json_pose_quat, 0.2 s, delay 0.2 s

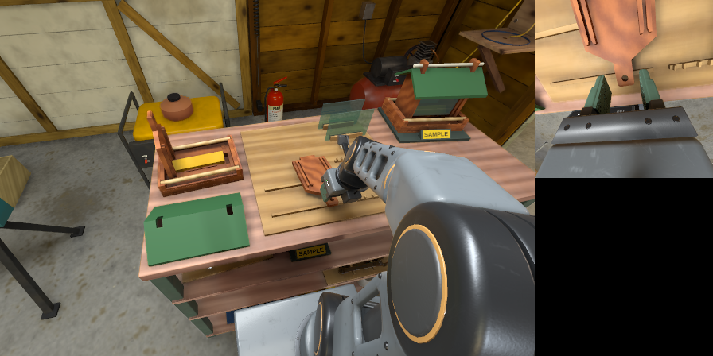R 366 -103 934, 34 1 -94, 1 -100 0, 46. Base. Head -12 48. Camera 17 150 1427, 65 -14 -74, -21 -98 0
{"arm": {"position": [0.366, -0.103, 0.934], "rotation": [0.003, -0.985, -0.004, -0.172], "gripper": 0.046}, "base": [0.000, 0.000, 0.000], "head": [-0.210, 0.838]}

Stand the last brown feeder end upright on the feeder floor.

{"arm": {"position": [0.369, -0.103, 0.920], "rotation": [0.003, -0.985, -0.003, -0.171]}}
